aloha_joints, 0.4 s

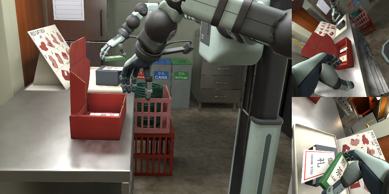R joints 112 82 67 108 50 4 -98, 485 -390 977, 8 -16 -98, 88 48 0, 81, tips 13 -19 98, 17 99 99, 4 98 101, -10 97 98. L joints 137 94 60 123 71 -22 -111, 364 324 1022, 0 0 -100, -53 85 0, 62, tips 13 -2 104, 18 -76 105, 3 -77 105, -10 -77 102. Torso joints 771. Base. Camera 375 1040 1244, -4 -95 -31, -100 3 2
[2.391, 1.642, 1.039, 2.139, 1.237, -0.389, -1.934, 0.77, 0.013, -0.002, 0.104, 0.018, -0.076, 0.105, 0.003, -0.077, 0.105, -0.010, -0.077, 0.102, 1.948, 1.439, 1.176, 1.877, 0.878, 0.066, -1.712, 1.00, 0.013, -0.019, 0.098, 0.017, 0.099, 0.099, 0.004, 0.098, 0.101, -0.010, 0.097, 0.098, 0.771, 0.000, 0.000, 0.000]

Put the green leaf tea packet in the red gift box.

[2.375, 1.642, 1.054, 2.139, 1.235, -0.389, -1.934, 0.77, 0.012, -0.002, 0.104, 0.018, -0.076, 0.105, 0.003, -0.077, 0.105, -0.010, -0.076, 0.102, 1.908, 1.324, 1.197, 2.038, 0.834, 0.055, -1.699, 1.00, 0.011, -0.005, 0.103, 0.017, 0.087, 0.104, 0.004, 0.090, 0.103, -0.010, 0.095, 0.099, 0.771, 0.000, 0.000, 0.000]
